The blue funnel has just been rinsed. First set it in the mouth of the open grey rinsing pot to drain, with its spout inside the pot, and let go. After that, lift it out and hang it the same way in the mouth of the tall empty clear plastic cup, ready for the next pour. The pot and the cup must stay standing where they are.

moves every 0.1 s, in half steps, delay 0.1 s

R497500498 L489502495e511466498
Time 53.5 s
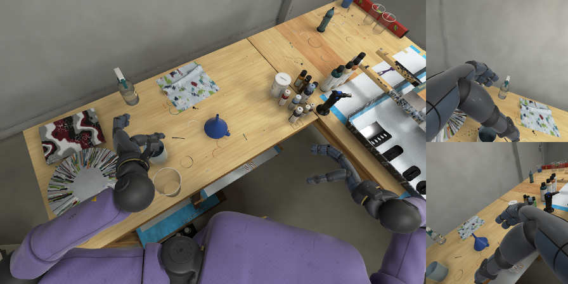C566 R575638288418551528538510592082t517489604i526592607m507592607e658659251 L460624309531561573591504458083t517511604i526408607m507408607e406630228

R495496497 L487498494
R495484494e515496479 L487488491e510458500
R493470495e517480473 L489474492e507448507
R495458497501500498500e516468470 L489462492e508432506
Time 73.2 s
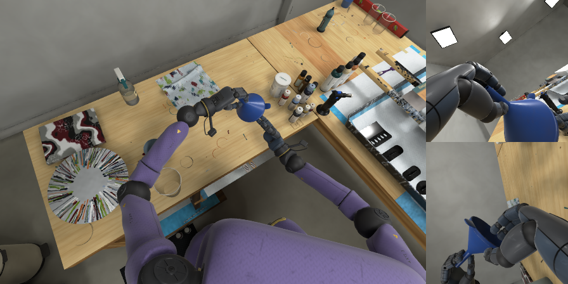C566 R554674342428439534492556582025t517519605i526561606m507561606e621660248 L532656351573560533451580464010t517475605i526449606m507449606e445663270

R478482504i500497500m500497500
R486488500500500500500t500502500m500499500
R490492498t500508498i500494498m500497499
Rt500502500i500498500m500499500 Lt501488497
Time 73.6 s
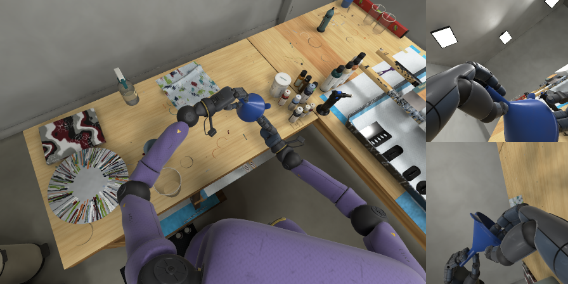C566 R551671344428439534491556582019t517523605i526557606m507557606e618659249 L532656351573560533451580464010t517475605i526449606m507449606e445663270

Rt500506498i500495498m500497499
Rt500499500i500499500m500501500
Rt500505499i500496499m500499500
Rt499500501i500497501m500497501
hold
Rt500501501i500497501m500497501
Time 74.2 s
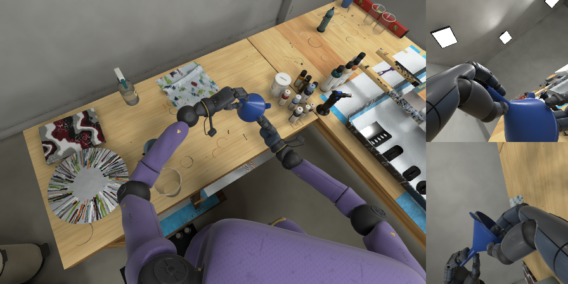C566 R550671344428439534491556582008t517528605i526552606m507552606e617659249 L532656351573560533451580464010t517475606i526449606m507449606e445663270

Rt500502501i500496501m500496501
Rt500503500i500495500m500495500
Rt500504500i500495500m500495500
Rt500504500i500496500m500496500
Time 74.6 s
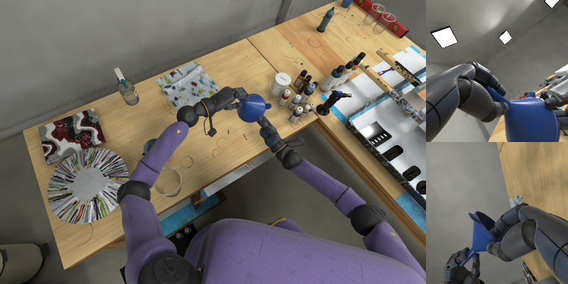C566 R550671344428439534491556582002t517530605i526548607m507548607e617659249 L532656351573560533451580464010t517475606i526449606m507449606e445663270

Rt500505499i500497498m500498499
Rt501512496i500493496m500496498
Rt502518492i500488493m500494496
hold
Rt502518493i500487493m500493497
L495500497500498500500
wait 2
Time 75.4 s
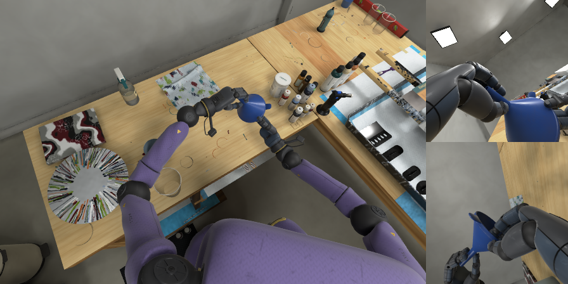C566 R550671344428439534491556582000t517532605i526546606m507546606e617659249 L532656351573560534451580464010t517475606i526449606m507449606e444663270

L497500498t500491497i500505498m500502499
Lt500497499i500502499m500501499
Lt500501500i500499500m500499500
Lt500503500i500497500m500497500
Lt500505500i500495500m500495500
Lt500507500i500490500m500490500
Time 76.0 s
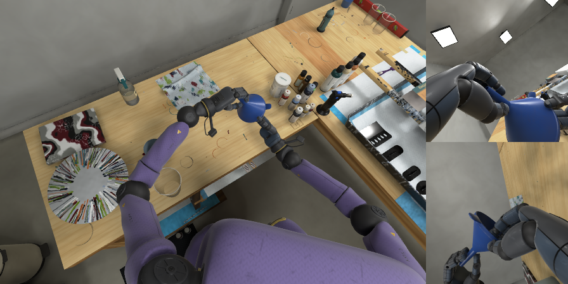C566 R550671344428439534491556582000t517532605i526546606m507546606e617659249 L532656351573560534451580464015t517478606i526447606m507447606e444663270

Lt500504500i500493500m500493500
Lt500501500
L495498497t500503500i500495500m500495500
R499504494 L490492493
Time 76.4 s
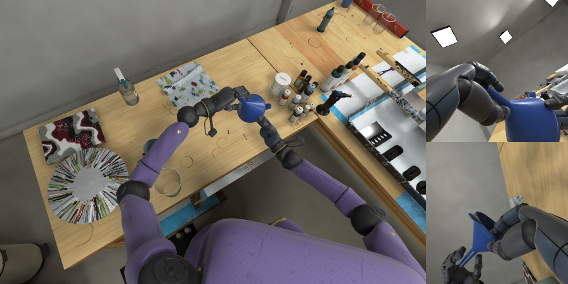C566 R550671344428439534491556582000t517532605i526546606m507546606e618659249 L532656351573560534451580464027t517482606i526439606m507439606e444663270

R502510497 L484484491
R502516497505500496500 L475476487498502503500
R501518496509498494500 L465472483493504507500
R492516490514498488500 L458480480488504514500
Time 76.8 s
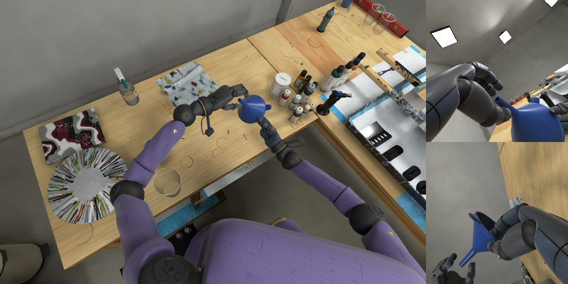C566 R551674345427439532492555583000t517532605i526546606m507546606e616659250 L529652349572561532450578463034t517485606i526435607m507435607e441660270

R483510486520498482500 L454490478483506520500
R474506482525496478500 L452500478480508525500
R468502480529496476500 L451506480479508527500
R467498477529496476500 L451510480478508528500
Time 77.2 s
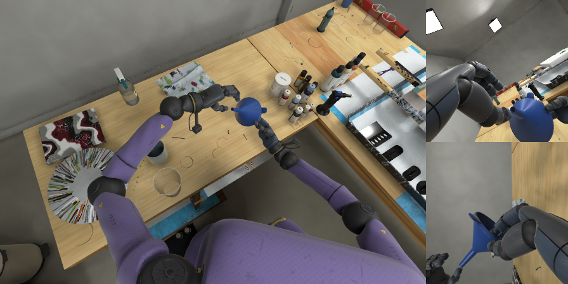C566 R547677343419446521496541591000t517532605i526546606m507546606e611658251 L520650345562576520436564457034t517485606i526435607m507435607e431649270

R468498475529496476500 L451510480478508528500
R467498477529496476500 L451510480476508527500
R467498477529496476500 L451510480476508527500
R466498476529496476500 L452510481478508528500
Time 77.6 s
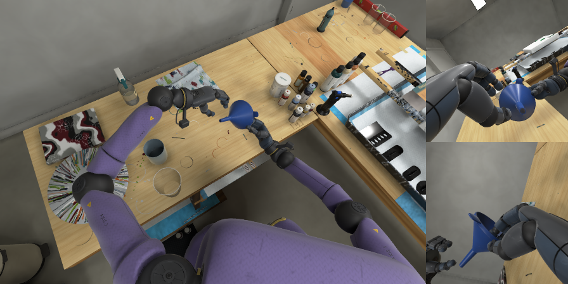C566 R540677339410458507498521598000t517532605i526546606m507546606e605658252 L509653341545589502422540452034t517485606i526435607m507435607e426640270

R467498474527498475500 L452510481477510530500
R468496473527498475500 L453510479477510530500
R470496474529496476500 L456512479478508528500
R467496474529494476500 L455512481479508527500
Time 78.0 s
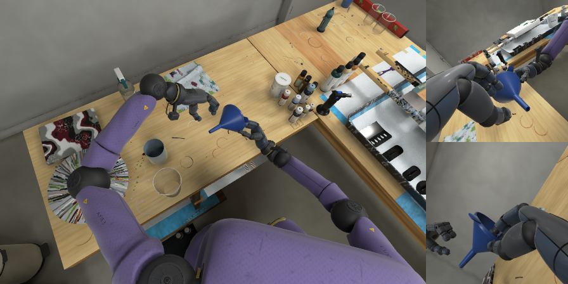C566 R534678335403474498498500600000t517532605i526546606m507546606e602657253 L499655336524596483413513453034t517485606i526435607m507435607e426634273

R464496475529496476500 L457512482480508525500
R467498474529496476500 L464510485483506520500
R467498474527496475500 L475508487487504515500
R468496475527498475500 L484504491
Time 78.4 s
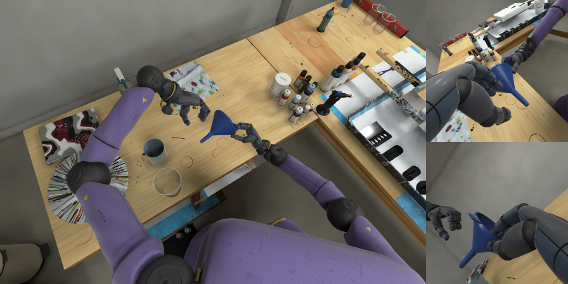C566 R525679331401496490491476597000t517532605i526546606m507546606e598655254 L490657333505595468410490457034t517485606i526435607m507435607e427631275

R467498474529498476500 L492502494498502503500
R467498474529496476500
R464496475529496476500 L497502498500500500500
R467498477527496475500
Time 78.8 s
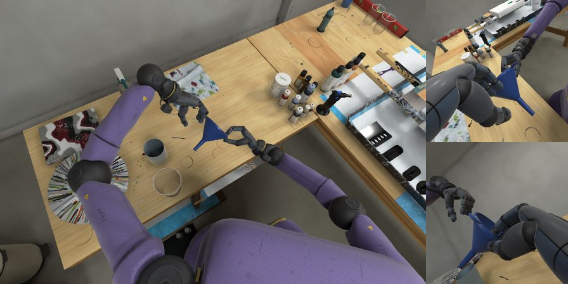C566 R519680327402514489484460590000t517532605i526546606m507546606e598653255 L489657332503594467410488458034t517485606i526435607m507435607e427630275

R466500476527496475500
R467500477526496477500
R471498479524496480500
R479498485518498485500
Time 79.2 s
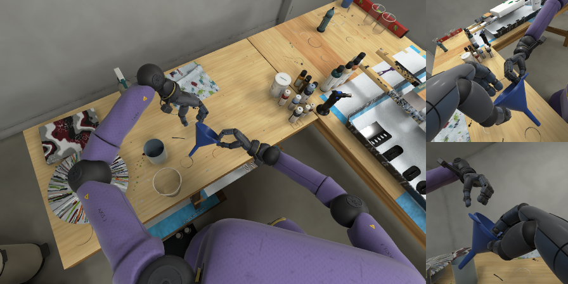C566 R512680324406533491474446580000t517532605i526546606m507546606e599651256 L489657332503594467410488457034t517485606i526435607m507435607e427631275

R486500488511500491500
R492498490505500496500
hold
hold
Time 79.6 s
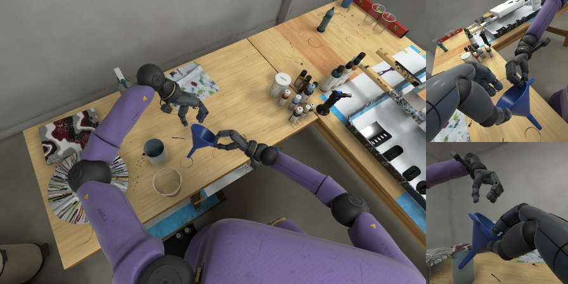C566 R510680322408539493470442576000t517532605i526546606m507546606e599650256 L489657332503594467410488457034t517485606i526435607m507435607e427631275

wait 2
L496508495
L496516492
L495528487502502501500
L496536485t500494500i500505500m500505500
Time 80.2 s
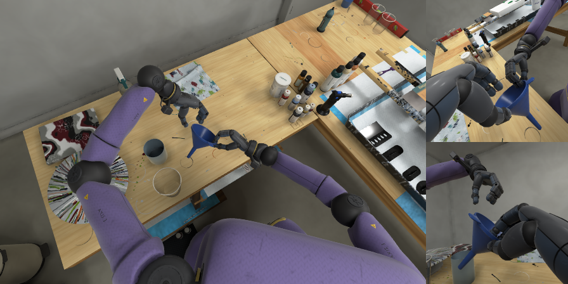C566 R510680323408539493470442576000t517532605i526546606m507546606e599650256 L489659332503594467410488458034t517485606i526435607m507435607e427631275

L497540483502502501500
L497540483t500494500i500505500m500505500
L496534485t500498500m500502500
L496526488t500496499i500503499m500502499
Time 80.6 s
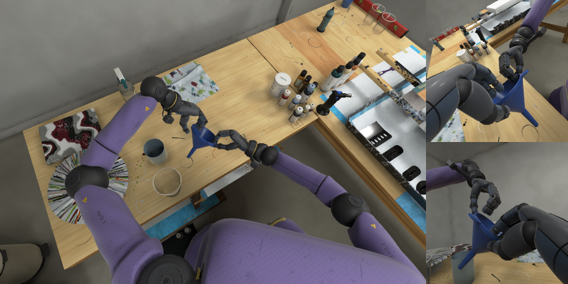C566 R510680323408539493470442576000t517532605i526546606m507546606e599650256 L489667329502595468410488459024t517479606i526440607m507440607e425633272

L499518492t500498500i500503500m500503500
L498510496t500495499i500504499m500502500
Lt501488497i500508497m500504499
Lt500498500i500502500m500501500
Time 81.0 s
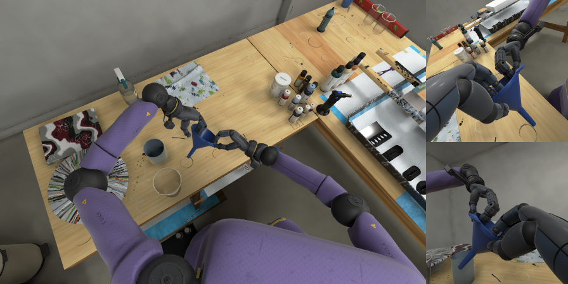C566 R510680323408539493470442576000t517532605i526546606m507546606e599650256 L489671328502595468410488459018t517476605i526443606m507443606e424634271

L496502495t500496499i500504499m500502500
Lt499501501i500502501m500502501
Lt499500501i500503501m500503501
L497500498i500503501m500503501
